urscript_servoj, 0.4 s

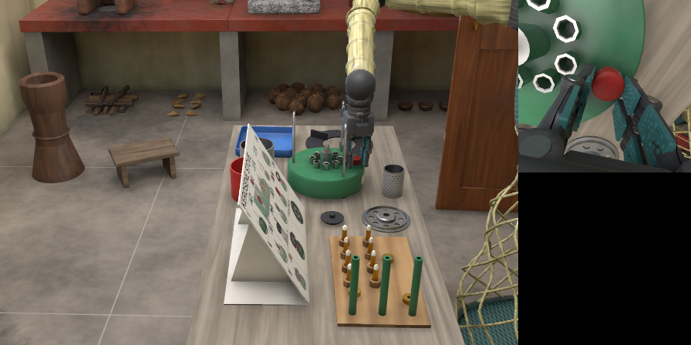R joints 89 54 69 124 77 72 -16, 576 -204 89, -1 0 -100, -100 4 1, 33. Torso joints 731. Camera 1159 1412 943, -16 -87 -47, -98 19 -2
servoj([1.5479, 0.9432, 1.1970, 2.1570, 1.3409, 1.2618, -0.2783])
rq_move(180)
set_torso([0.731])

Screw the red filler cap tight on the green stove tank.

servoj([1.5205, 0.9432, 1.2289, 2.1407, 1.3395, 1.2735, 0.2009])
rq_move(255)
set_torso([0.733])
